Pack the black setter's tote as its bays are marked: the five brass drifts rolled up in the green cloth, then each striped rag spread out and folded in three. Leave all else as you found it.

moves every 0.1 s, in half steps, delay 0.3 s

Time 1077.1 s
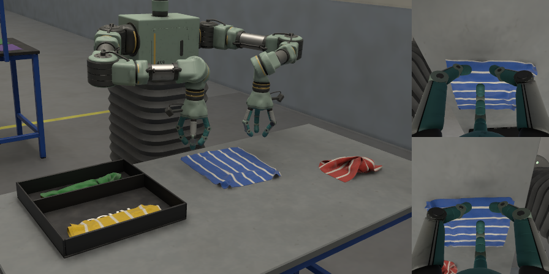C520 R493643619499600500500500600038t500473646i523514647m477514646e424582608 L549643653500600500587500450038t500527647i524487647m476487647e581577715

R508546524 L472546503
R507548522501498498500 L476548501500498500500
R505550518 L480550501
R504546512 L487546501
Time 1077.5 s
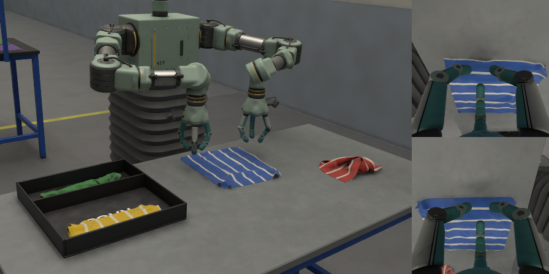C520 R495649622500600500499500600038t500473646i523514647m477514646e426587608 L546649653500600500587500451038t500527647i524487647m476487647e580582714

R503540507 L492540502
R502530504 L496530502
R501520503 L496520502
L499510502
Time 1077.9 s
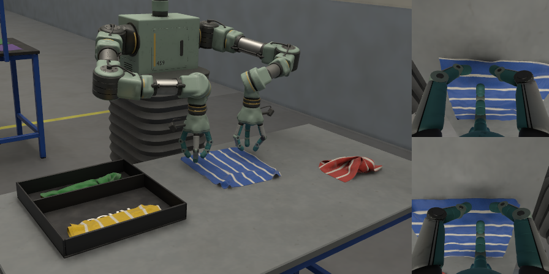C520 R496657625500600500498500600038t500473646i523514647m477514646e427592610 L542657653500600500588500452038t500527647i524487647m476487647e578587712

hold
hold
hold
R499498502
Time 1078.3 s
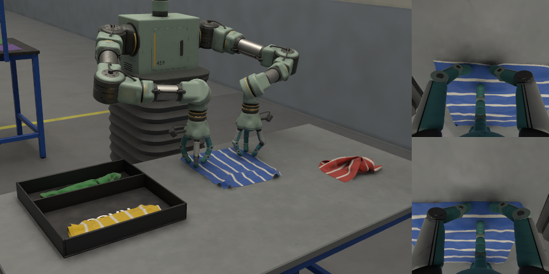C520 R496662625500600500498500600038t500473646i523514647m477514646e428595610 L542662653500600500588500452038t500527647i524487647m476487647e578590712

R499502502 L499500502
R499504502 L499502502
R499506502 L499504502
R499506502 L499506502
R499506502 L499506502
R499506502t500504500i497498500m503498500 L499506502t500496500i496502500m504502500
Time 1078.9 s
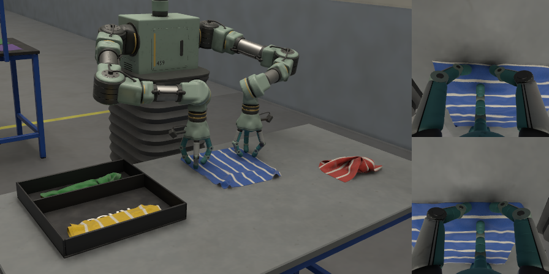C520 R496663625500600500498500600038t500473646i523514647m477514646e428596610 L542662653500600500588500452038t500527647i524487647m476487647e578591712

R499506502i496497500m504498500 Lt500495500
Rt500504500m504498500 Lt500495500i496502500m504502500
Rt500504500i497498500m504498500 L501504503t500495500i496502500m504502500
Rt500504500i497498500m504497500 Lt500495500i496502500m504503500
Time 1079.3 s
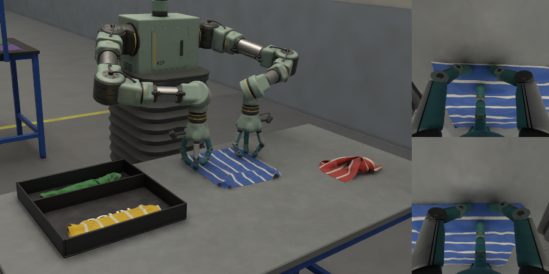C520 R496663625500600500498500600035t500475646i522513646m478513646e428596610 L542663653500600500588500452034t500525647i522488646m478487647e577591712

R496504502t500504501i497498501m504497500 Lt500495500i496502500m504503500
R496504502499500502500t500504501m501498500 L499504504t500495500i496502500m505503500
Rt500504501i497498501m499500500 Lt500495500i496502500m501501499
Rt500505500i496498500 Lt500495500i496502500
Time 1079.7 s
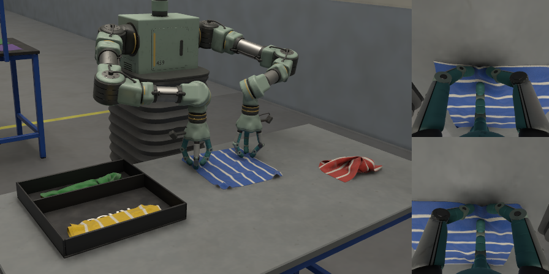C520 R497663625501600500498500600027t500480646i518510646m480512647e428596610 L542663652500600500588500452026t500519646i518490646m480488647e577591712

R496504502t500505500i496498500 Lt500495500i496502500
Rt500505500i496498500m501499500 Lt500496500i496502500
Rt500505500i496498500 Lt500496500m500500501
Rt500505500i496498500 Lt500496500i497502500
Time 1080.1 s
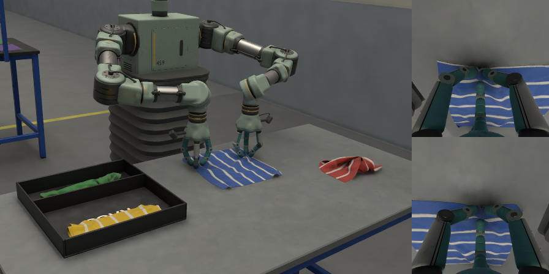C520 R496663625501600500498500600020t500485647i514508646m480512647e428596610 L542663652500600500588500452018t500513646i514492646m481489647e578591712

Rt500505500i496498500 Lt500496500i497502500
Rt500505500i496497500 Lt500496500i497502500
R497504501t500501500i496497500 Lt500495500i496503500
Rt500506497i493495496m508495497 Lt500499499i499502499m502501499
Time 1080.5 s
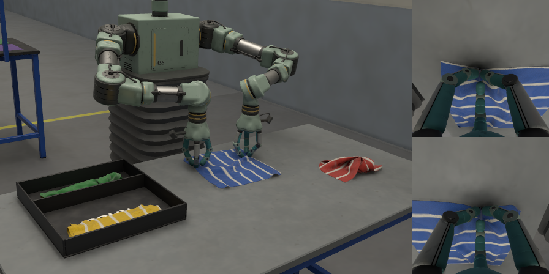C520 R496663625500600500498500600013t500491647i510506646m480511647e428596610 L542663653500600500588500452012t500508646i510494646m481489647e578591712

Rt500517490i481488486m520489489 L498504503t500489494i487509492m515509493
R497504501t500525483i471482475m529483480 L498504503t500480487i476516481m526515484
Rt500526482i470480473m526486481 Lt500474482i469519474m531518478
Ri471480474m522487483 Lm523513483
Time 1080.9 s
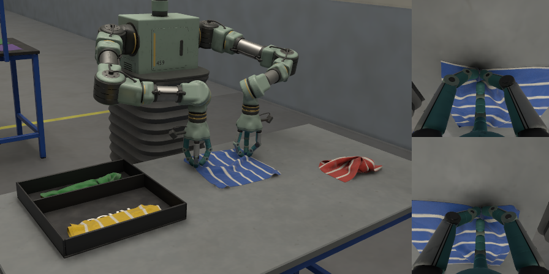C520 R496663625500600500498500600005t500494647i508507647m487507644e428596610 L542663653500600500588500452008t500506647i509494647m484491646e578591712

Rm522487484 Lm520511484
R496504502 L501504503
Lm520510485
L502504504
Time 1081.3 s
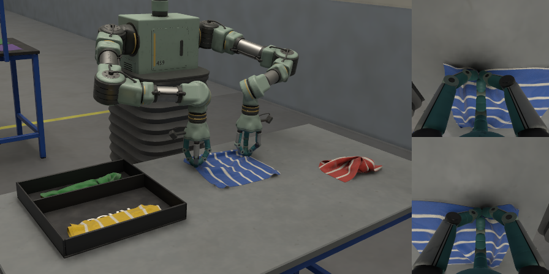C520 R496663625500600500498500600002t500495646i507507646m490506643e428596610 L542663653500600500588500452000t500504646i507492646m492497641e578591712

R494504501t500524483
hold
L504504505
R496504499
hold
R494504498
L503504507
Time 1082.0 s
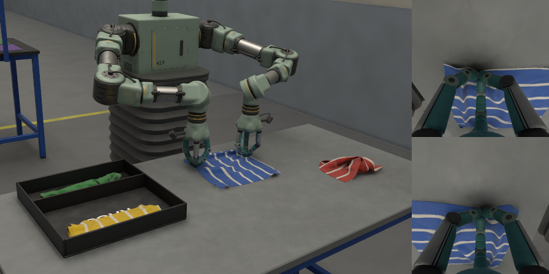C520 R496663625501600500498500600002t500495646i506507646m490506643e428596610 L542663653500600500588500452000t500504646i507492646m492497641e578591712

R493504500
R493506500
L504504505
R493504500
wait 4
R494500498 L503500507
R493494500 L503494507
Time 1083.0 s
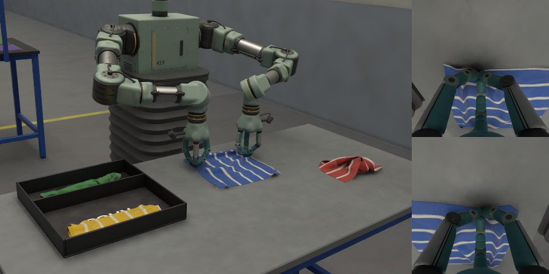C520 R496663625501600500498500600002t500495646i506507646m490506643e427596610 L542663653499600500588500452000t500504646i507492646m492497641e578591712

R494482501 L503482507501498498500
R496466502501498503500 L500466507
R498450503 L500452507501496498500
R498440503499496502500 L497442508
R499434502 L497436508500496500500
R499432502 L499434509
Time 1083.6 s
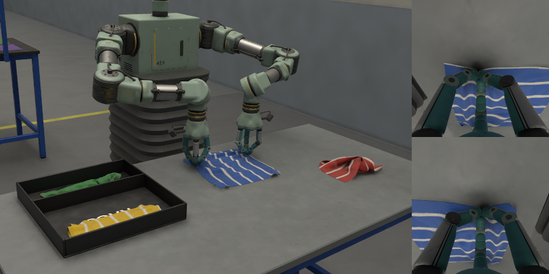C520 R496661625500600500497500600002t500495646i506507646m490506643e427595610 L542660653500600500588500453000t500504646i507492646m492497642e578590713

R499432502502498501500 L499432509500496500500
R499432502 L499432509
R499432502502496501500 L499432509
R499432502 L499430509501498498500
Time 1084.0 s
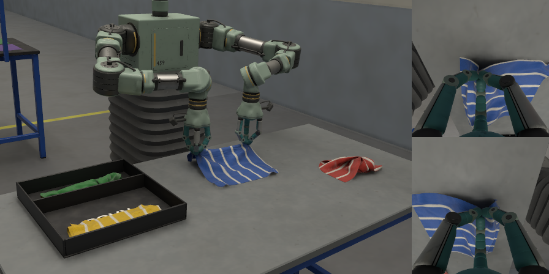C520 R496651625500600500496500600002t500495646i506507646m490506643e428589609 L542651654500600500589500454000t500504646i507492646m492497642e579584713

R499432502499496502500 L498432511
R499432502 L498430511500496500500
R499432502 L499432509500496500500m521511484
R502432501500498500500 L499432509500496500500
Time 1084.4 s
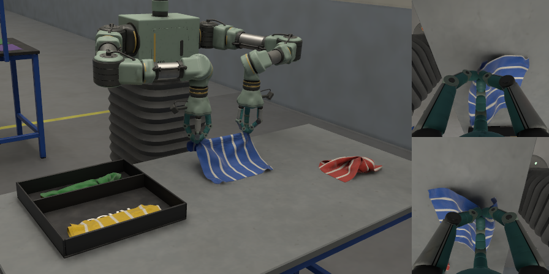C520 R496640625500600501494499600002t500495646i506507646m490506643e428582608 L542640655500600500589500455000t500504646i507492646m492497642e580578713

R502432501 L500432507
R504432498500496500500 L501432506500498500500
R505432496 L503432502500498500500
R509432494 L507434500
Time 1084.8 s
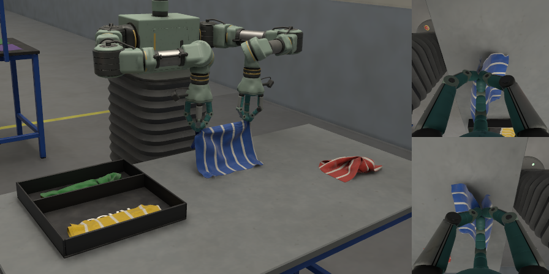C520 R497630625499600500493500600002t500495646i506507646m490506643e429575608 L541630656500600500590500457000t500504646i506492646m492497642e581571714

R511434490 L511434498
R514436490 L513436494i472521475
R516436487 L515436491
R519436486 L517438489
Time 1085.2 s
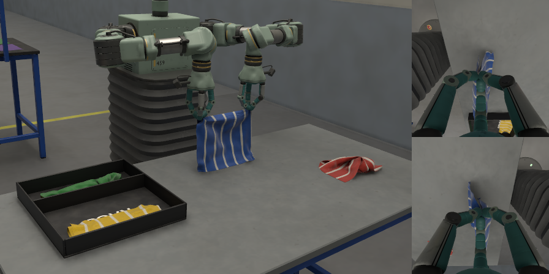C520 R498620624499600500491500600002t500495646i506507646m490506643e430568608 L542620656500600500591500458000t500504646i506492646m492497642e580564715

R520438484 L519438489500498500500
R520440484 L519440489
R517444485 L517446489
R513452487 L514452490
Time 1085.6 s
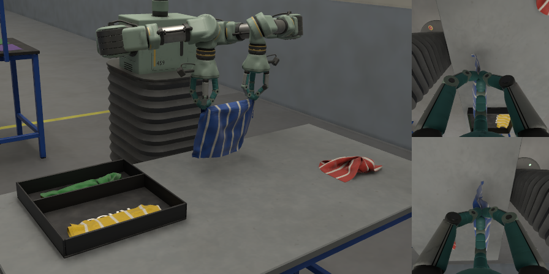C520 R502609622499600500491500600002t500495646i506507646m490506643e433559610 L545609654500600500591500458000t500504646i506492646m492497642e579556715

R509462489 L509464494
R506474494 L507472497
R504484498 L503484499
hold
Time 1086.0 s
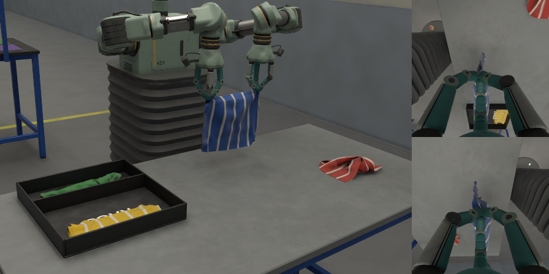C520 R505601619499600500491500600002t500495646i506507646m490506643e436553612 L548601652500600500591500459000t500504646i506492646m492497642e577550715

hold
hold
hold
hold
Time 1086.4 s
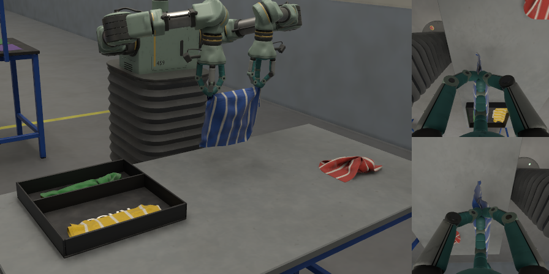C520 R505599619499600500491500600002t500495646i506507646m490506643e436552613 L548599651500600500591500459000t500504646i506492646m492497642e577549715

hold
hold
hold
hold
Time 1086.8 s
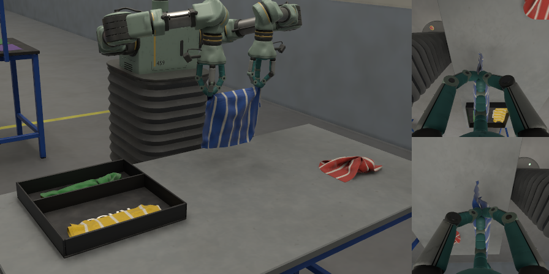C520 R505599619499600500491500600002t500495646i506507646m490506643e436552613 L548599651500600500591500459000t500504646i506492646m492496642e577549715

hold
hold
hold
hold
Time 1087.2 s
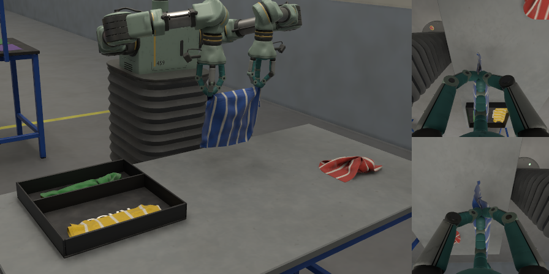C520 R505599619499600500491500600002t500495646i506507646m490506643e436552613 L548599651500600500591500459000t500504646i506492646m492496642e577549715

hold
hold
hold
hold
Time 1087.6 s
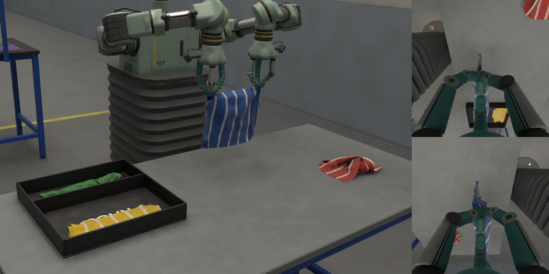C520 R505599619499600500491500600002t500495646i506507646m490506643e436552613 L548599651500600500591500459000t500504646i506492646m492496642e577549715

hold
hold
B501497500
B502490500
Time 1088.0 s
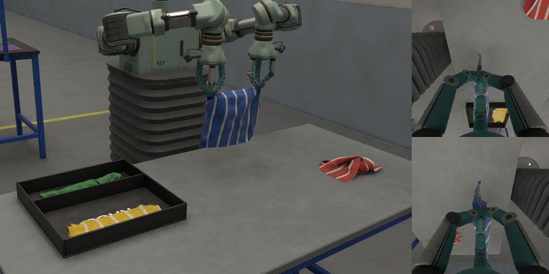C520 R505599619499600500491500600002t500495646i506507646m490506643e436552613 L548599651500600500591500459000t500504646i506492646m492496642e577549715

B503482501
B504475501
B506467500
B507460500
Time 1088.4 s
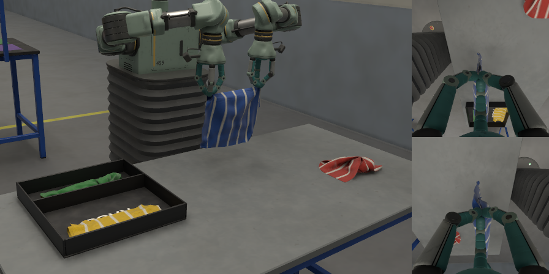C520 R505599618499600500491500600002t500495646i506507646m490506643e435552611 L547599650499600500591500459000t500504646i506492646m492496642e576549714

R494498498 B508454501
B509449501
B510445501
B511441501
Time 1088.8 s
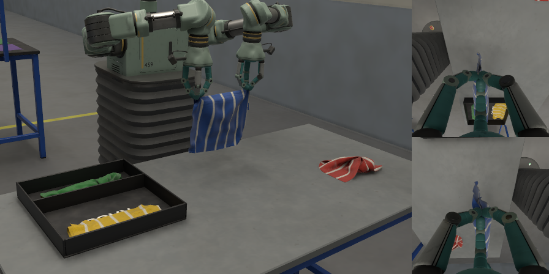C520 R493599606499600500491500600002t500495646i506507646m490506643e425552601 L536599639500600500591500459000t500504646i506492646m492496642e566549704

B511437501
B512434502
B512432502
B512431501
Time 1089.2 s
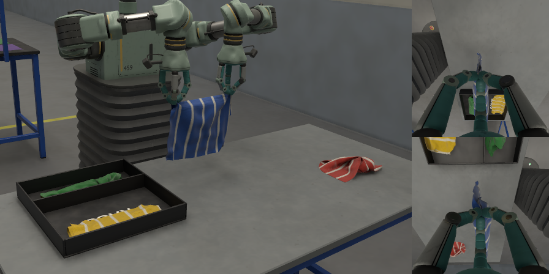C520 R476599589499600500491500600002t500495646i506507646m490506643e409552584 L519599621500600500591500459000t500504646i506492646m492496642e550549687

B512431501
B512433501
B512435501
B511437501
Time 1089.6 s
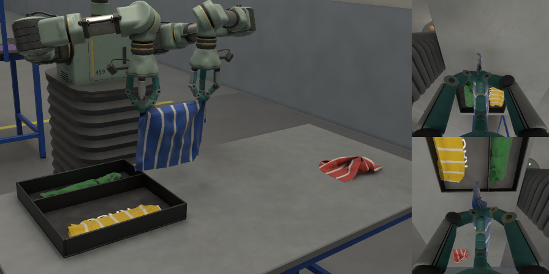C520 R456599567499600500490500600002t500495646i506507646m490506643e389552563 L498599600500600500592500460000t500504646i506492646m492496642e529549667

B510441502
B510445501
B509450501
B508456501
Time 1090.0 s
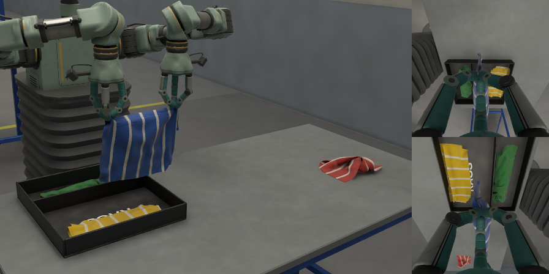C520 R436599546499600500490500599002t500495646i506507646m490506643e370552542 L479599580500600500592500460000t500504646i506492646m492496642e509549646

B506463501
B505469500
B504476500
B503484500
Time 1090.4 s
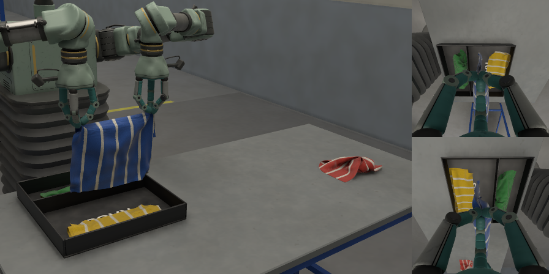C520 R422599531500600500489499599002t500495646i506507646m490506643e355552526 L464599565500600500592500460000t500504646i506492646m492496642e494549631

B502491500
hold
hold
hold
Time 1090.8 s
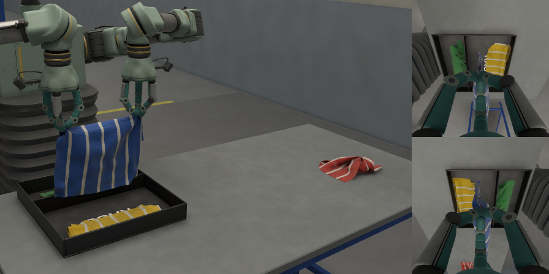C520 R415599525500600500489500599002t500495646i506507646m490506643e347552518 L458599558500600500592500460000t500504646i506492646m492496642e486549623

hold
hold
hold
R497498501
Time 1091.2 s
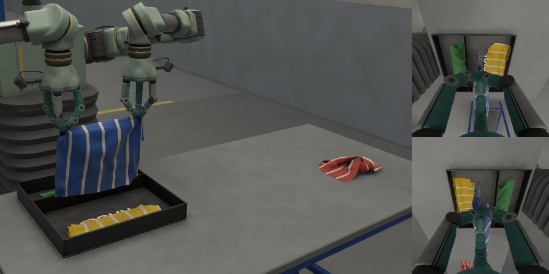C520 R416599525499600500489500599002t500495646i506507646m490506643e347552517 L458599558500600500592500460000t500504646i506492646m492496642e486549622

hold
hold
hold
hold
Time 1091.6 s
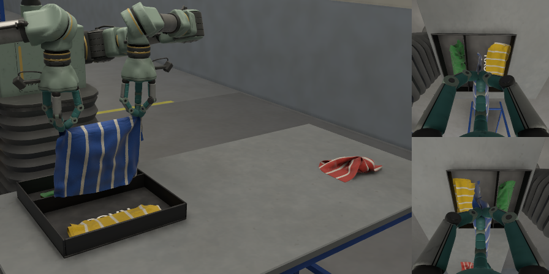C520 R415599524499600500489500599002t500495646i506507646m490506643e347552517 L458599558500600500592500460000t500504646i506492646m492496642e486549622

hold
R498498499 L500498500
R501500496 L502500497
R504502491 L507502490
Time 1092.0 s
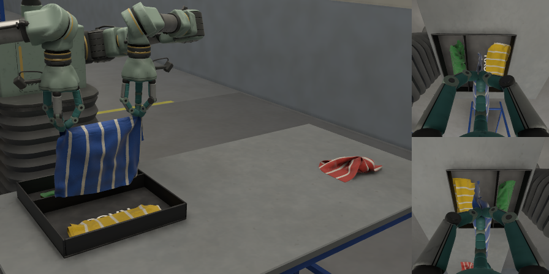C520 R416599525499600500489500599002t500495646i506507646m490506643e347552517 L458599558500600500592500460000t500504646i506492646m492496642e486549622

R508504484 L511504483
R511504479 L514504475
R515506474 L517506470
R516506472 L518506469
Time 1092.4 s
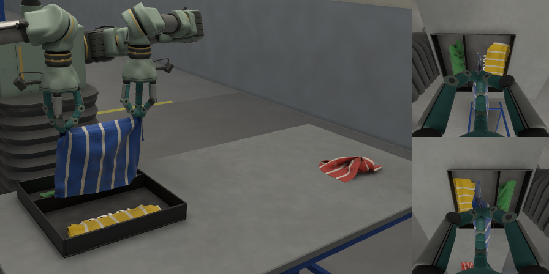C520 R417600523499600500489500599002t500495646i506507646m490506643e347552518 L459600556500600500592500460000t500504646i506492646m492496642e485549621

R517508470 L518508469
R517508470 L518508469
R517508470 L518508469
R517508470 L519508467
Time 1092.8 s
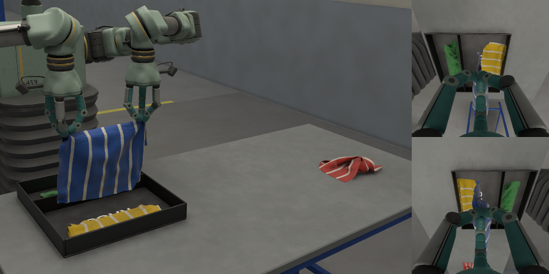C520 R419601519499600500489500599002t500495646i506507646m490506643e349552518 L462601552500600500592500460000t500504646i506492646m492497642e484550619

R519506471 L521508468
R519506471 L519508467
R516508472499500497500 L520508470498502499500
R515512474 L517510470
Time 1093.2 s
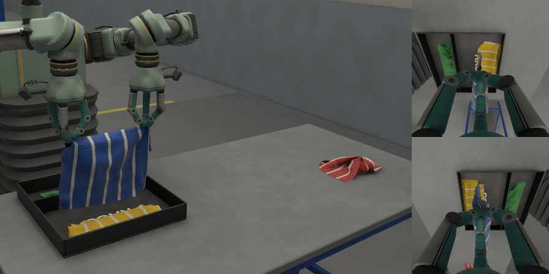C520 R422603514499600500489500599002t500495646i506507646m490506643e352553519 L465603546500600500592500460000t500504646i506492646m492497642e481550615

R512518477 L515516474
R511524483 L511524483
R505532492 L505532492
R501536498 L501536498
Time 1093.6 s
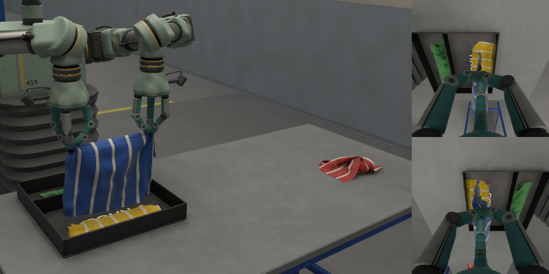C520 R425605508500600500490500599002t500495646i506507646m490506643e356554520 L468605540500600500591500460000t500504646i506492646m492497642e478552610

R497536505 L497536505
R490530512 L491532513
R483526522 L483526522
R479522529 L480522527
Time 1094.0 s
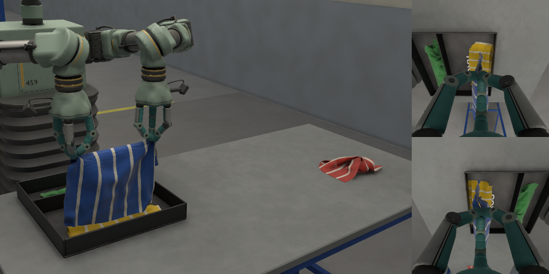C520 R426610507500600500489500599002t500495646i506507646m490506643e357557520 L469610539500600500591500460000t500504646i506492646m493499641e478555609

R477518532 L477518532
R477516532 L478516534
R477516532 L477516532
R477514532 L477514532
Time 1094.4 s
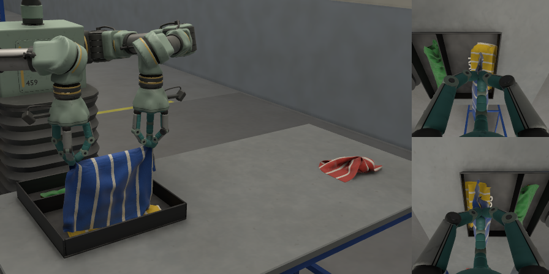C520 R424615511500600500490500599002t500495646i506507646m490506643e353561517 L467615542500600500591500460000t500504646i506492646m493499641e481558612

R477514532 L475514534
R475512534 L475512534
R475512534 L475510534
R475510534 L475510534502500501500
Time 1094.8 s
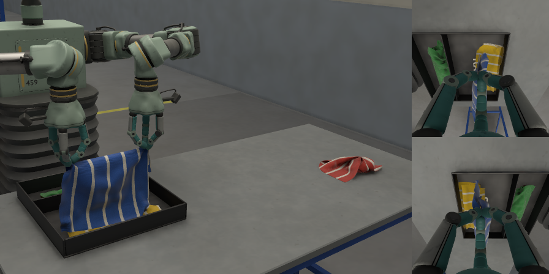C520 R421618515500600500490500599002t500495646i506507646m490506643e350563516 L464618547500600500591500460000t500504646i506492646m493499641e483560614

R475510534 L474510536
R474508533 L474510536
R474508533 L475510534
R475510534 L475510534
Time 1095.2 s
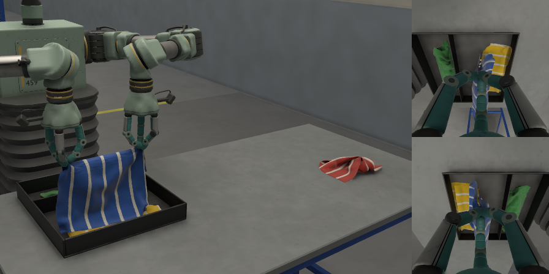C520 R416620521500600500489500599002t500495646i506507646m490506643e346565515 L459620552500600500592500460000t500504646i506492646m493499641e486562618

R475512534 L475510534
R475514534 L475512534
R477516532 L477516532
R477516532 L477518532
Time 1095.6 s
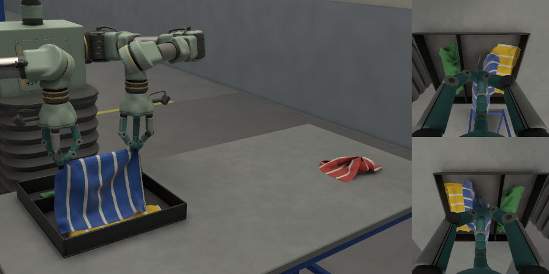C520 R413622525501600500490500599002t500495646i506507646m490506643e344566514 L456622557500600500591500460000t500504646i506492646m493499641e487563620

R478518531 L478518531
R478518531 L478518531
R478518531 L478518531
R479516529 L479518529
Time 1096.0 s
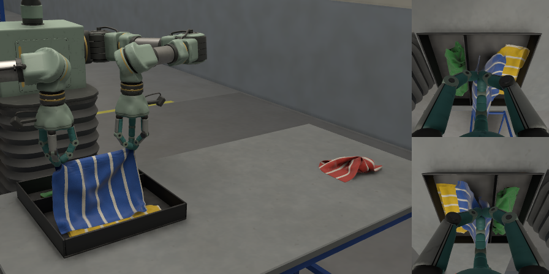C520 R409625531500600500489500599002t500495646i506507646m490506643e341569513 L452625562500600500592500460000t500504646i506492646m493499641e489565622

R481514526 L481514526
R485512519 L487510520
R489508514 L491506513
hold
